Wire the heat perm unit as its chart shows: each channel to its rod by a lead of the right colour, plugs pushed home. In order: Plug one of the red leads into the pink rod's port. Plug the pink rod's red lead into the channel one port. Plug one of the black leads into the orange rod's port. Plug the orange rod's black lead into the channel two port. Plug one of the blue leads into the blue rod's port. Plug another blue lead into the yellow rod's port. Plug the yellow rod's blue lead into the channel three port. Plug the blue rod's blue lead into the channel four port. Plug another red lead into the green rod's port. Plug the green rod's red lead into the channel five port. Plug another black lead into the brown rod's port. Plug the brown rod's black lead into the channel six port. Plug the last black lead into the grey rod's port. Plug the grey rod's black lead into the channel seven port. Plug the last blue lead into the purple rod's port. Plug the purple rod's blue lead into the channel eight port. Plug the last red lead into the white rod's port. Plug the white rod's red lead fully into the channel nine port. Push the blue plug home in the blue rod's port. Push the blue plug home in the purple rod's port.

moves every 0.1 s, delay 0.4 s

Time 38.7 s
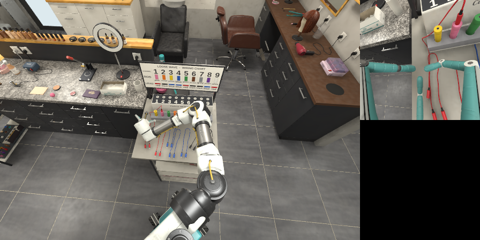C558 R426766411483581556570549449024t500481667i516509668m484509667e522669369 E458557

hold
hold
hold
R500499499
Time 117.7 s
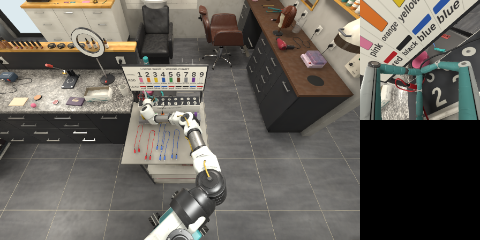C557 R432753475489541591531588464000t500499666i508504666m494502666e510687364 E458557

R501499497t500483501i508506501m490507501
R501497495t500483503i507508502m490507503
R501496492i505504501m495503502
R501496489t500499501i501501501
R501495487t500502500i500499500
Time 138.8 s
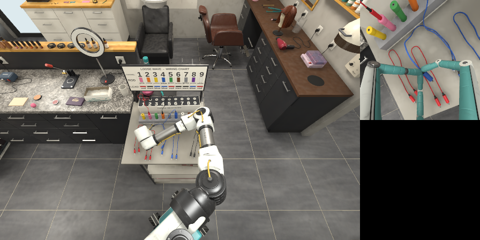C558 R439767387496591542543540419000t500499666i511503667m495504666e530679368 E458557

R486482536524498502500
R487483535524499502500
R487485536524499503500
R488487538523499503500
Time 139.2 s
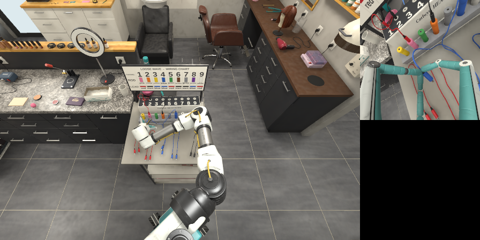C558 R433758404493577564542561432000t500499666i511503667m495504666e526679368 E458557

R489491542522498503500
R491495544520499502500e485508496
R491500541516499502500
R489503531510499501500
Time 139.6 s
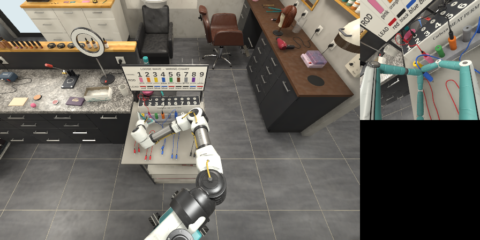C558 R429751418490556582541577452000t500499666i511503667m495504666e521681367 E458557

R485505518505499501500
R485504508
hold
hold
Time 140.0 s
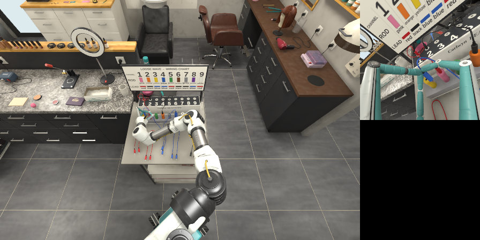C558 R425748434488535593539587472000t500499666i511503667m495504666e516684365 E458557

hold
R500498499
hold
hold
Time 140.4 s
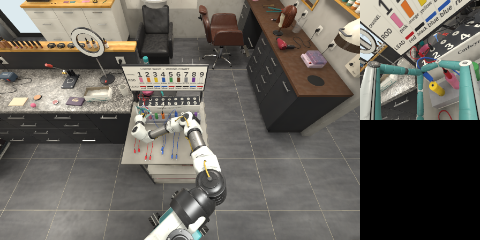C558 R421749439487531594539589476000t500499666i511503667m495504666e511686364 E458557

hold
R498502498
R496505498
R494508497
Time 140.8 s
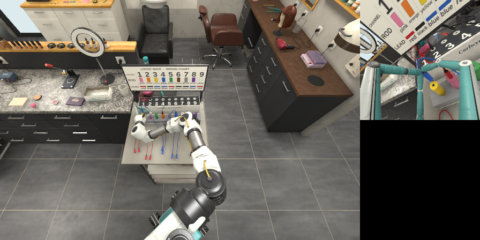C558 R420749439487531594539589476000t500499666i511503667m495504666e511686364 E458557

R495508498
R496508499
R497507500
R497507501
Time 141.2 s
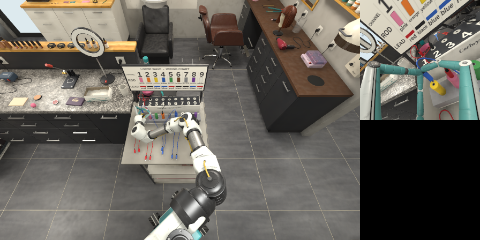C558 R419750439487531594539589476000t500499666i511503667m495504666e510687364 E458557

R497508502
R498509503
R498508501
R499506498500500502500
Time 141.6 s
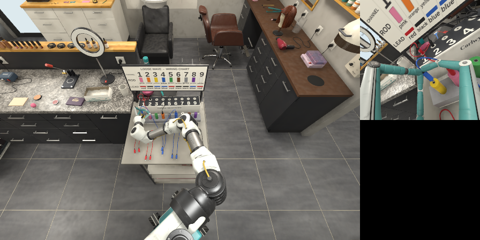C558 R418753439487531594539589476000t500499666i511503667m495504666e508689363 E458557

R500504495500501504500
R501503494500501505500
R502502493500501505500
R502501493500501505500
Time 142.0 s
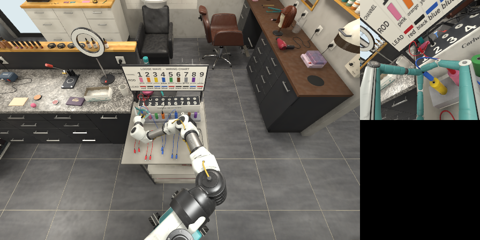C557 R417755441488531594540589476000t500499666i511502667m495504666e506690362 E458557

R503501492500501505500
R503502492500502506500
R503503492500502505500
R502506494500501504500
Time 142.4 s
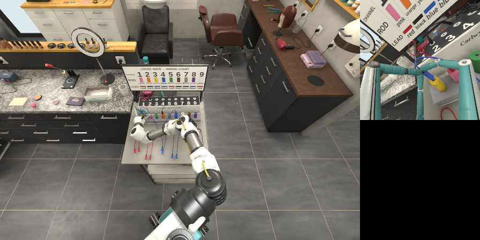C557 R417755440487531594536590475000t500499666i512501667m495504666e506691362 E458557

R501510496
R501514497
R501516498
R501515497t500509494i482499491m511492493
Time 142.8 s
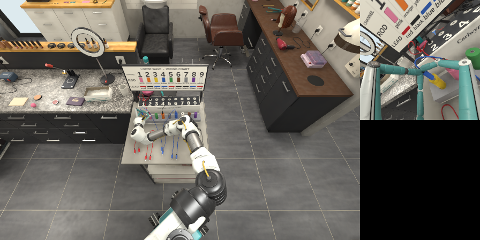C557 R418755438488531594531591474000t500499666i512501667m495504666e507691362 E458557

R501510497t500506497i486502494m507493496
Rt500503500i489506497m504495499
R503505496t500503499
R501496498t500503499i488505495m506493498
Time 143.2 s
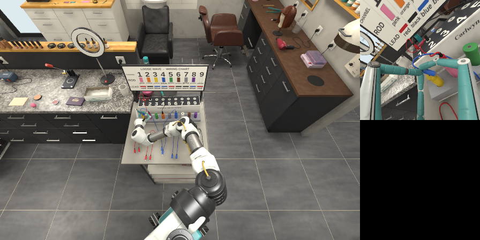C557 R418759437487531594530592474001t500500665i513496667m495505665e507693361 E458557

R500493499t500504498i486503494m507493497
R499490500t500505497i486502493m508492496
R498489500i485501493
R499492499t500506496i484500491m509491495
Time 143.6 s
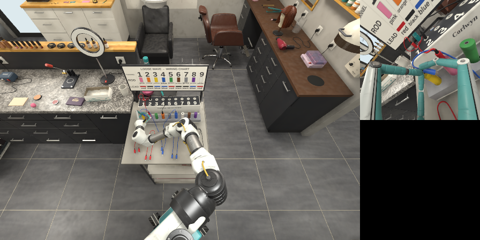C558 R419761436487531594530592474003t500501665i513497669m495507666e507695360 E458557

Rt500504498i487502494m506493497e499497501
Rt500501500i490503496m504494499
hold
Rt500502499i489503495
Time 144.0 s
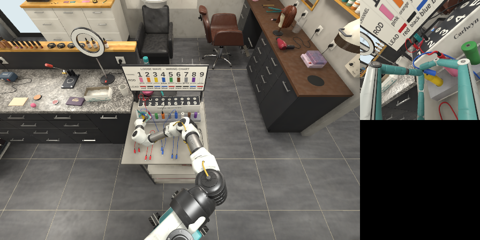C558 R419759437487531594530592474003t500501666i513498669m495507666e508694360 E458557

hold
hold
R500494499
R500489499
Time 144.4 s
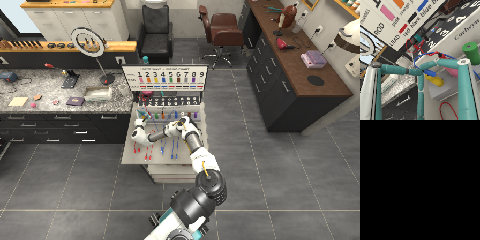C558 R418758437487531594530592474002t500501666i513499670m494506667e507693361 E458557

R500484499
R500482499500501501500
R501483501500505505500
R501486502500510509500
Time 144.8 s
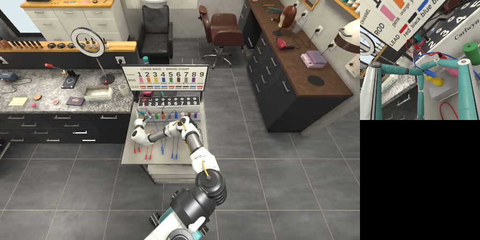C558 R418758437487531594530592474002t500501666i513499670m494506667e507693361 E458557

R500491503500513513500
R500494503500515514500
R500496504500515515500
R501495504500516515500
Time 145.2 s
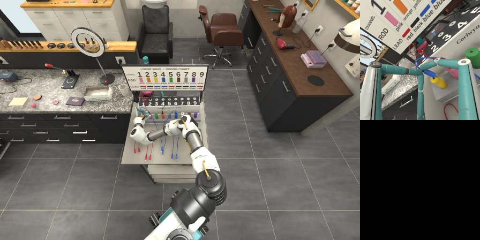C558 R419752437489531595526593473002t500501666i513499670m494506667e508691362 E458557

R501496504500515515500
R501497503500515514500
R501498502501510510500
hold
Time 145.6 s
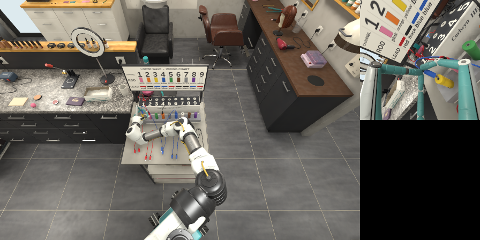C558 R419751439500530595505595470002t500501666i513500670m494506667e503693359 E458557

R501498499
hold
R500498498500500500500
hold
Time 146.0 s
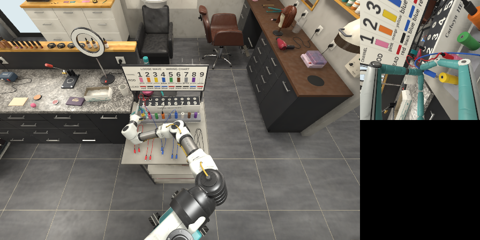C558 R421750441510531595486595471002t500501667i513500670m494506667e498696356 E458557

R500500498e498498501
R501502497
R502504496
R503505496
R502505498
R500504500
